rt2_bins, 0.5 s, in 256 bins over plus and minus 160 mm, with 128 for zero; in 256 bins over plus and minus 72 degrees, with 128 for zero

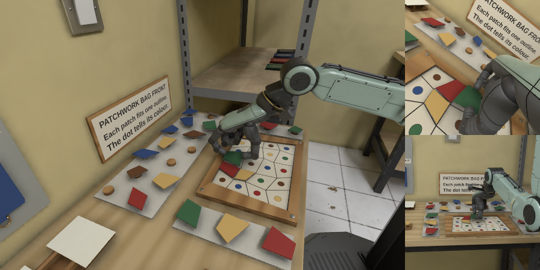R 531 -81 8, 5 7 -100, 94 -34 2, 26, tips 22 25 129, 22 87 131, 8 54 76, -13 52 68. Base. Camera 606 403 384, 2 -85 -53, -100 1 -4

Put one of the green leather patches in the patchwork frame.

0 126 127 125 128 128 128 230 128 128 128 128 128 128 128 128 128 128 128 128 128 128 128
